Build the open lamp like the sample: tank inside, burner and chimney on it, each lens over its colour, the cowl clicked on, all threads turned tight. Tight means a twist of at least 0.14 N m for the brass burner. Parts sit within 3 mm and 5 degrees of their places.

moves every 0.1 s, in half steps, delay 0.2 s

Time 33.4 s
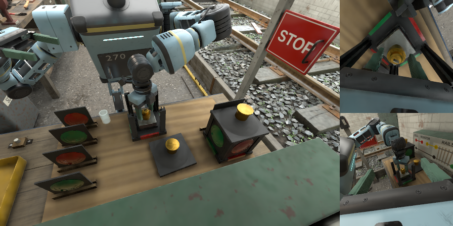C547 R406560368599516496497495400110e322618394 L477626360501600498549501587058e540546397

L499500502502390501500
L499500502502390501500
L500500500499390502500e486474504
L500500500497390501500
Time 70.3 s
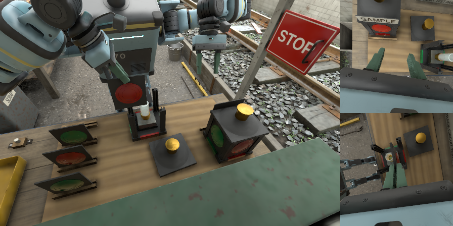C547 R470572347541590514529501404004e381566342 L537585376506587451401500488055e583550462

R529526495
R509522499
R501508498
hold
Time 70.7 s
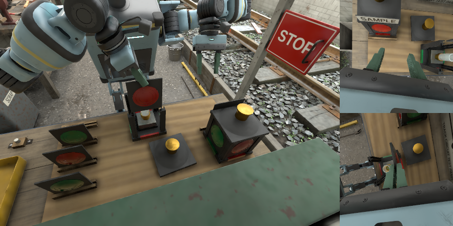C547 R482575346541590513528501404004e393564343 L537585376506587451401500488055e583551462

hold
hold
R498502499499500497500
R496508501
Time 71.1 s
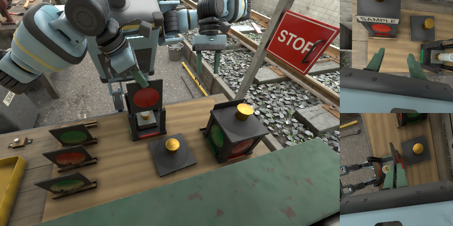C547 R482575346541590513528501404004e393565343 L537585376506587451401500488055e583551462

R496510501499498497500
R496510501
R498510499
R500510500
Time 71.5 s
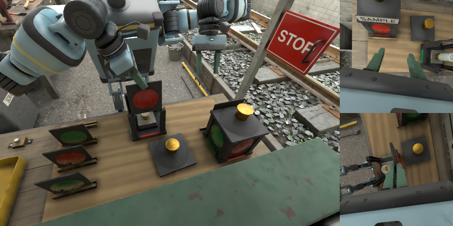C547 R481577346543590512529499404004e391566343 L537585376506587451401500488055e583551462

R500510500
R500510500
R501508498
hold
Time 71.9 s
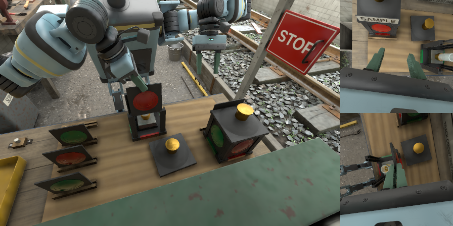C547 R481579346543590512529499404004e390568342 L537585376506587451401500488055e583551462

R500500500498500499500
hold
hold
hold
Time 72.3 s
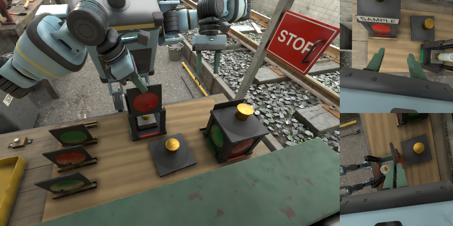C547 R481580346543590512529499404004e390569342 L537585376506587451401500488055e583551462

hold
hold
R499498497
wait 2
R501500498
hold
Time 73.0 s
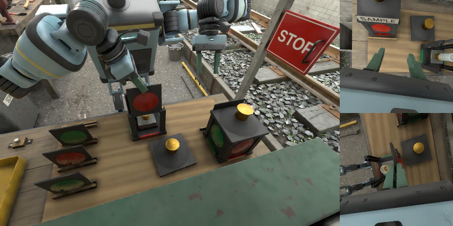C547 R481580346543590513529499404004e390569342 L537585376506587451401500488055e583551462

R501508498
R501526498
R501548498
R499568497
R501580498
R501586496
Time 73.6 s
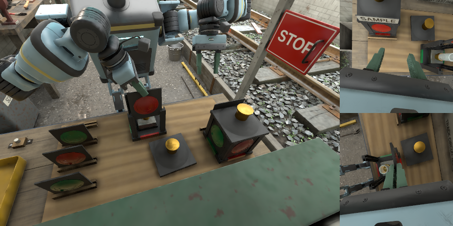C547 R481586346543590512529499404004e389572342 L537585376506587451401500488055e583551462

R499578496
R499564496497500501500
R501546496
R501534496
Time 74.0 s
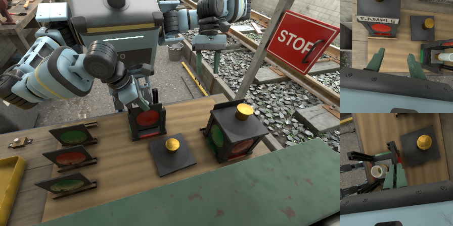C547 R481603346543590513530499404004e386582343 L537585377506587451401500488055e583551462

R499524496
hold
hold
R501500498500500500500
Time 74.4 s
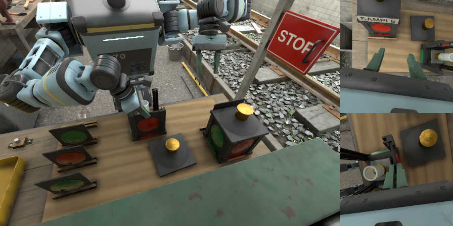C547 R481610346542590512530499405004e384586344 L537585376506587451401500488055e583551462

hold
hold
hold
R500500500
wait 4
